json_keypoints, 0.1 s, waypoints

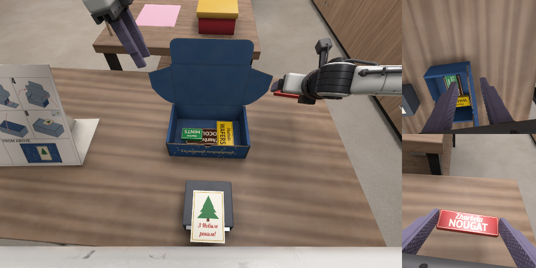R 619 -300 122, 69 -14 -71, -20 -98 0, 108. L 609 161 249, -6 -26 -96, 100 -5 -5, 40. Base. Head 0 55. Camera 142 0 550, 57 0 -82, 0 -100 0
{"right": {"points": [536.5, -283.8, 208.1, 631.5, -237.6, 122.6, 606.1, -362.9, 122.2]}, "left": {"points": [615.3, 192.0, 364.9, 638.7, 159.3, 247.9, 578.4, 162.0, 250.7]}, "base": [0.0, 0.0, 0.000], "head": [0.001, 0.959]}

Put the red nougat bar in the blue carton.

{"right": {"points": [466.8, -254.5, 220.3, 559.6, -205.7, 134.3, 539.1, -330.0, 134.0]}, "left": {"points": [615.5, 192.4, 364.8, 639.0, 159.8, 247.8, 578.7, 162.5, 250.5]}, "base": [-0.1, 0.0, 0.000], "head": [0.009, 0.953]}
